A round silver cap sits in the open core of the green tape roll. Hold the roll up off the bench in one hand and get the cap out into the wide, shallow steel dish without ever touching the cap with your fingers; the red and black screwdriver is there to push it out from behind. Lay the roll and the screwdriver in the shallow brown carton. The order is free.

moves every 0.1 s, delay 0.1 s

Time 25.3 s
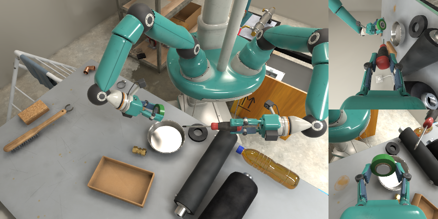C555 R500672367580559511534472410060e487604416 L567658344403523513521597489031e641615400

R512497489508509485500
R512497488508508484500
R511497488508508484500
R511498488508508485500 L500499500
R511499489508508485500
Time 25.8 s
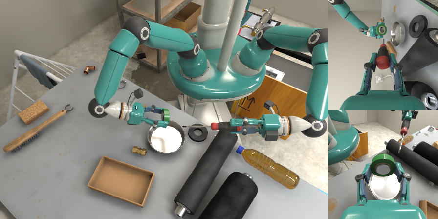C555 R507670361594533505512480403060e483612410 L567658344403523513521597489031e641615400

R512499489508508485500
R511500488508508485500
R510500488507508485500
R510500489507508486500
R508499492506506489500
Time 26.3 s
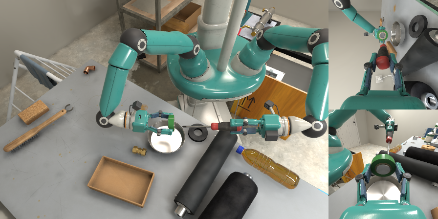C555 R513671354600506494494493400060e481620405 L567659344403523513521597489031e641615400

R505499495504504493500
R502499498
R501499500500501499500
hold
hold
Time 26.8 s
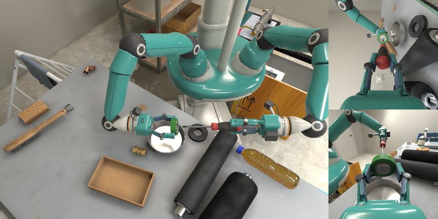C555 R515671351599495487487501401060e480622404 L567659344403523513521597489031e641615400

hold
L496497500
L492496500
L489498500
L488500501
L488501502
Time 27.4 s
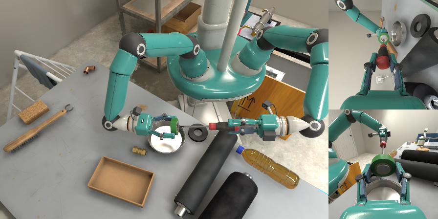C555 R515671351599495487487500401060e480622404 L565658344403523513521597489031e639616400

L489501503
L491501503
L492500502
L493500501
L494500501
